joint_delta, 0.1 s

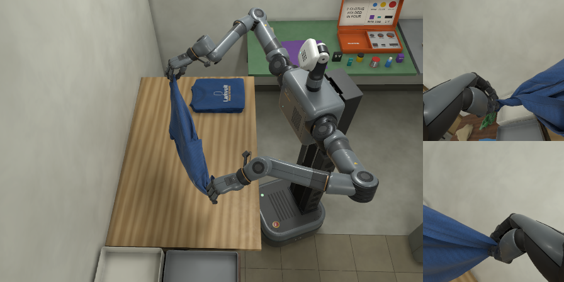R joints 53 108 -40 127 66 -48 58, 595 -325 578, 38 0 -92, 92 -1 38, 2, tips 14 38 123, 24 56 125, 6 57 126, -13 49 121. L joints 65 105 -56 129 57 -47 63, 602 300 544, 37 -1 -93, -93 1 -37, 0, tips 19 -47 122, 25 -63 123, 6 -54 127, -13 -54 121. Torso joints 817. Base. Camera 754 895 1758, -15 -56 -81, -95 32 -5

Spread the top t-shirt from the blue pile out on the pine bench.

R501501501502500499501498t506529486i498483493m500487495r500500500 L499503500501500502500500t502476487i500508497m500514493r500500500 B500500440
